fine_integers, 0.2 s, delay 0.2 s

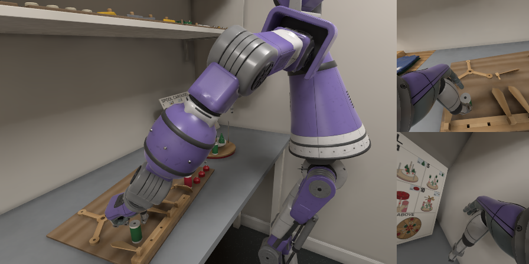R 490 -400 172, 27 -32 -91, 59 -69 42, 96, tips 15 -12 123, 21 106 124, 4 106 125, -13 107 122. L 306 576 81, 16 -36 -92, -91 -41 0, 26, tips 15 -18 124, 15 -76 126, 6 -43 74, -10 -40 66. Base. Camera -135 899 501, 53 -78 -33, -84 -54 -4
48985,-39980,17175,25599,9390,2011,9600,1494,-1209,12304,2110,10568,12423,397,10634,12531,-1253,10671,12162,30575,57608,8063,24147,-15675,4888,2614,1468,-1821,12439,1469,-7560,12574,625,-4309,7411,-991,-4009,6573,0,0,0

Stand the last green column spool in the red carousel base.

48993,-39976,17189,25594,9389,2008,9600,1492,-1200,12307,2113,10562,12425,393,10631,12533,-1256,10666,12164,30529,57679,5634,24168,-15670,4882,2640,1479,-1847,12441,1450,-7574,12574,622,-4342,7337,-993,-4031,6568,-9,16,1
